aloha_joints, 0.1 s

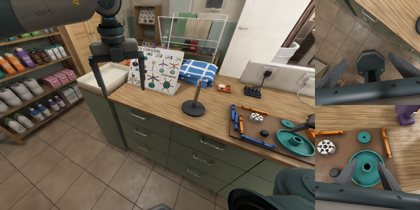R joints 63 131 -85 129 -119 53 -106, 222 -746 91, 27 -45 -85, -86 -51 -1, 64. L joints 113 14 -86 97 -67 97 -95, 522 -18 285, 0 0 -100, 0 -100 0, 128. Torso joints 689. Base. Camera 132 -28 541, 71 -22 -67, -30 -96 0
[1.969, 0.249, -1.493, 1.686, -1.164, 1.693, -1.664, 1.00, 1.095, 2.293, -1.484, 2.251, -2.076, 0.917, -1.846, 0.50, 0.689, 0.000, 0.000, 0.000]

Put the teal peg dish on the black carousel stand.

[1.970, 0.249, -1.493, 1.687, -1.164, 1.694, -1.663, 1.00, 1.099, 2.290, -1.496, 2.249, -2.097, 0.920, -1.827, 0.50, 0.689, 0.000, 0.000, 0.000]
